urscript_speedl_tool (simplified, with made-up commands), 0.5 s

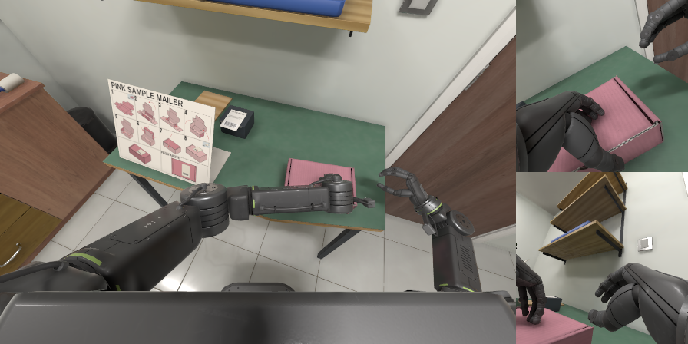R 383 527 321, -77 40 50, 1 -77 64, 20, tips 13 23 104, 18 56 105, 3 55 105, -11 56 102, -23 57 92. L 245 575 299, 22 97 -1, -15 2 -99, 66, tips 12 1 104, 18 -76 105, 3 -79 104, -10 -79 102, -22 -75 92. Base. Head 0 56. Camera 1439, 0 83 56, 100 0 0

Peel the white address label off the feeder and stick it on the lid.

right: speedl(in_tool([0.015, 0.016, 0.034, -0.05, -0.12, 0.01]), a=5)
right: rq_move(146)
right: set_thumb([0.000, -0.011, 0.000])
right: set_index([0.000, 0.011, 0.000])
right: set_middle([0.000, 0.012, 0.000])
right: set_ring([0.000, 0.011, 0.001])
right: set_little([0.000, 0.012, 0.000])
left: speedl(in_tool([-0.070, 0.013, -0.077, 0.03, -0.03, 0.05]), a=5)
left: rq_move(140)
left: set_thumb([0.000, -0.027, 0.001])
left: set_index([0.000, 0.024, 0.000])
left: set_middle([0.001, 0.018, 0.001])
left: set_ring([0.000, 0.022, 0.001])
left: set_little([0.000, 0.017, 0.000])
set_base([0.000, 0.000, 0.000])
set_head([0.00, 0.00])
